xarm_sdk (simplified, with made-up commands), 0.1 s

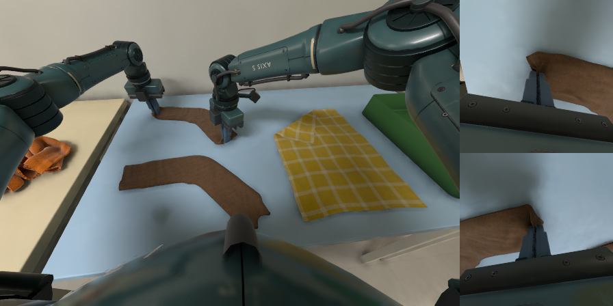R 517 38 814, 3 2 -100, -81 -58 -4, 3. L 656 318 815, 13 -2 -99, 3 -100 3, 3. Base. Head 3 47. Camera 107 4 1178, 68 4 -73, 5 -100 0
right.set_servo_cartesian([516.6, 38.2, 814.0, -177.9, -0.1, -54.6])
right.set_gripper_position(24)
left.set_servo_cartesian([655.8, 317.6, 815.0, 178.3, -7.6, 1.8])
left.set_gripper_position(24)
base.move(0.0, 0.0, 0.0)
head.move(3.0, 46.9)

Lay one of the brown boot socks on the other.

right.set_servo_cartesian([512.7, 35.5, 828.8, -178.7, -0.3, -53.8])
right.set_gripper_position(34)
left.set_servo_cartesian([649.3, 315.0, 828.1, 178.3, -6.8, 2.6])
left.set_gripper_position(4)
